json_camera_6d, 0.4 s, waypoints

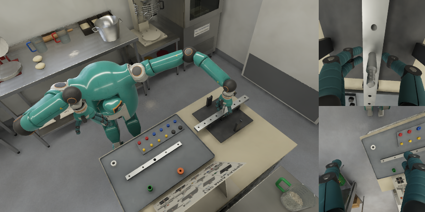R -326 106 966, 10 64 76, 95 -28 11, 126, tips 0 -75 146, 12 74 147, -12 74 147. L 409 32 1260, 9 61 79, 54 63 -56, 40, tips 0 30 145, 12 -27 147, -12 -27 146. Base. Camera 1099, -10 -64 -76
{"right": {"position": [-0.326, 0.106, 0.966], "rotation": [-0.289, -0.715, 0.636, 0.952, -0.285, 0.112], "gripper": 0.126, "thumb": [0.000, -0.075, 0.146], "index": [0.012, 0.074, 0.147], "middle": [-0.012, 0.074, 0.147]}, "left": {"position": [0.409, 0.032, 1.260], "rotation": [0.837, -0.476, 0.270, 0.539, 0.632, -0.557], "gripper": 0.040, "thumb": [0.000, 0.030, 0.145], "index": [0.012, -0.027, 0.147], "middle": [-0.012, -0.027, 0.146]}, "base": [0.000, 0.000, 0.000]}

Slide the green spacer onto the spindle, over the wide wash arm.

{"right": {"position": [-0.327, 0.105, 0.965], "rotation": [-0.289, -0.714, 0.637, 0.952, -0.285, 0.112], "gripper": 0.126, "thumb": [0.000, -0.075, 0.146], "index": [0.012, 0.074, 0.147], "middle": [-0.012, 0.074, 0.147]}, "left": {"position": [0.391, -0.011, 1.193], "rotation": [0.837, -0.476, 0.271, 0.539, 0.631, -0.557], "gripper": 0.047, "thumb": [0.000, 0.033, 0.145], "index": [0.012, -0.032, 0.147], "middle": [-0.012, -0.032, 0.146]}, "base": [0.000, 0.000, 0.000]}
